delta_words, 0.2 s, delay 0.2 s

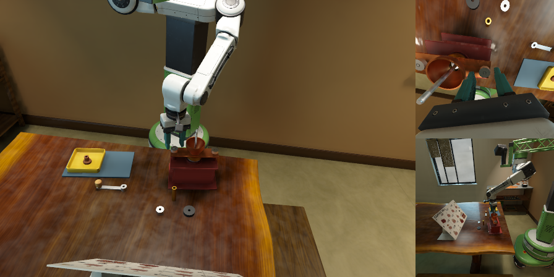R -53 626 761, 0 100 0, -92 0 -38, 42. Base. Camera 800, 7 61 79, 99 -11 0

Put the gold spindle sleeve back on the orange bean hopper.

R right 4 up 8 near 35 ccw 45 close 6 B500500500
